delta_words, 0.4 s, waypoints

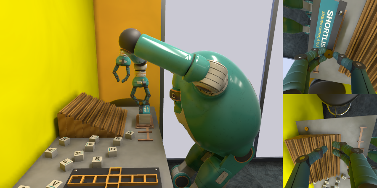R -128 211 1205, -17 99 0, 99 17 1, 11, tips 0 -15 145, 12 13 146, -12 14 146. L -7 314 1065, 0 100 -1, -98 0 -20, 15, tips 0 16 144, 12 -17 146, -12 -15 146. Base. Camera 414, 0 24 97, 100 1 0

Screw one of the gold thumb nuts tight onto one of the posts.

R right 1 close 1t500501500i500499500m500500500 L right 1 down 1 away 2 cw 49 tipright 1 close 14t500481492i500517494m500515494 B500500500
